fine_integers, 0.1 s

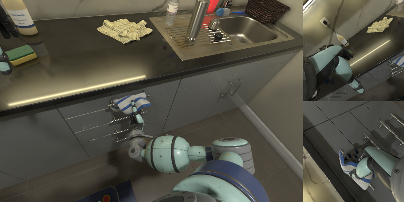R 500 -339 773, 86 -1 51, 47 -37 -80, 0, tips 14 34 126, 17 49 125, 4 48 126, -13 47 121. L 450 -61 1137, 0 0 -100, -100 0 0, 96, tips 15 12 123, 21 -106 124, 4 -106 125, -13 -107 122. Camera 110 -196 1342, 53 -31 -79, -38 -92 11
49957,-33879,77291,-9944,6893,-17469,0,1383,3391,12562,1715,4871,12472,396,4816,12600,-1295,4712,12117,44969,-6063,113745,-22232,22190,12,9600,1506,1197,12309,2109,-10567,12423,399,-10621,12529,-1253,-10687,12155

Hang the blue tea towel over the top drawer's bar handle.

49778,-33926,76176,-9070,6230,-17444,0,1761,6311,11457,1944,3526,11926,482,3974,12139,-1295,4709,12116,44974,-6058,113743,-22233,22189,3,9600,1506,1197,12309,2109,-10567,12423,399,-10621,12529,-1253,-10687,12155
